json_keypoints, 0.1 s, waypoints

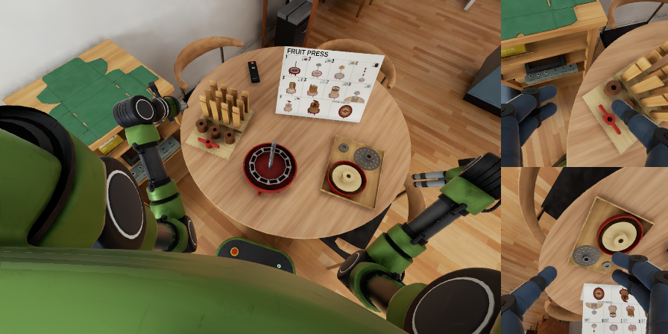R 489 -439 1000, 30 12 -95, -38 93 0, 65, tips 0 -42 146, 12 40 146, -12 40 146. L 488 439 1000, 40 40 -82, 70 -71 0, 65, tips 0 41 145, 12 -41 147, -12 -41 147. Base. Camera 91 17 1619, 41 12 -90, 29 -96 0
{"right": {"points": [453.6, -454.3, 1113.9, 505.3, -478.8, 1000.1, 473.3, -400.0, 1000.4], "thumb": [0.0, -41.9, 145.6], "index": [11.5, 40.2, 146.5], "middle": [-11.5, 40.3, 146.5]}, "left": {"points": [439.3, 390.8, 1098.5, 517.5, 409.2, 999.8, 457.9, 469.3, 1000.1], "thumb": [0.0, 41.3, 145.1], "index": [11.5, -40.5, 146.6], "middle": [-11.5, -40.5, 146.6]}, "base": [0.0, 0.0, 0.000]}

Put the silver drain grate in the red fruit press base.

{"right": {"points": [462.4, -452.8, 1103.4, 510.7, -465.8, 989.9, 487.0, -407.2, 990.7], "thumb": [0.0, -29.8, 145.6], "index": [11.5, 28.2, 146.5], "middle": [-11.5, 28.2, 146.5]}, "left": {"points": [439.2, 391.0, 1097.3, 517.5, 409.3, 998.5, 457.6, 469.6, 998.8], "thumb": [0.0, 41.5, 145.1], "index": [11.5, -41.3, 146.5], "middle": [-11.5, -41.3, 146.5]}, "base": [0.0, 0.7, 0.001]}
